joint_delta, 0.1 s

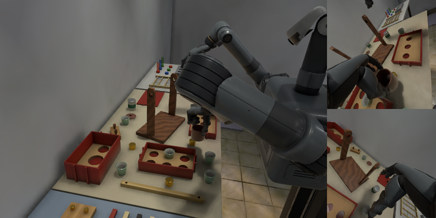R joints -19 68 57 130 84 -97 18, 388 -466 269, 0 0 -100, 100 0 0, 96, tips 17 -13 122, 29 106 124, 6 107 125, -18 107 121. L joints 117 34 -102 134 51 -51 101, 340 -163 112, 0 0 -100, -71 71 0, 33, tips 16 -13 123, 27 -80 125, 6 -45 63, -13 -42 57. Torso joints 522. Base. Camera 346 695 636, 15 -88 -46, -98 -18 4

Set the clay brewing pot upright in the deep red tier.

R499498500501499500499500 L496560471481516553427485t502484498i499516498m500500500r500501501 B500500500
